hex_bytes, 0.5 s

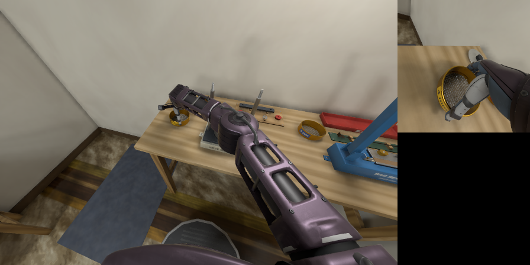R -103 461 500, 1 100 -3, -23 3 97, 81, tips 13 -17 100, 18 96 101, 3 95 103, -11 92 101, -23 87 86. Base. Head 11 50. Camera 490, 0 76 65, 100 0 0

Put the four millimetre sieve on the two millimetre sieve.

8037AE4268008008000007E77F17F980080080080080080080980C801800800800800800800800800
